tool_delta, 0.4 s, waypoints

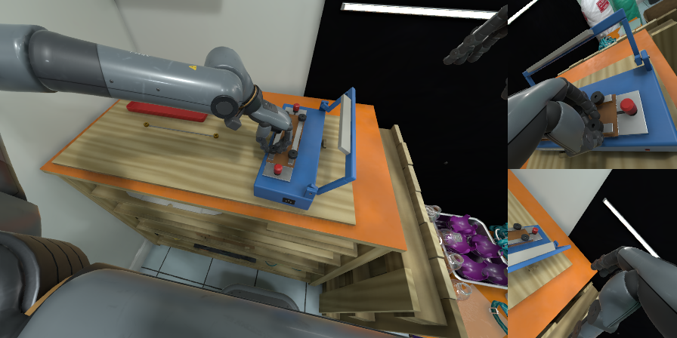R 389 161 330, 0 100 0, -7 0 100, 96, tips 17 -13 122, 29 106 123, 6 107 125, -18 107 121. L 50 370 352, -1 100 0, -99 -1 -16, 15, tips 16 -31 123, 25 -64 124, 6 -62 124, -13 -41 57. Base. Camera 481, 0 80 60, 100 0 0

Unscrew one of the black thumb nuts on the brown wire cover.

R501501500t500500500i500500500m500500500r500500500 L501499500500501422485t503482494i499510497m500508497r500499499 B500500500
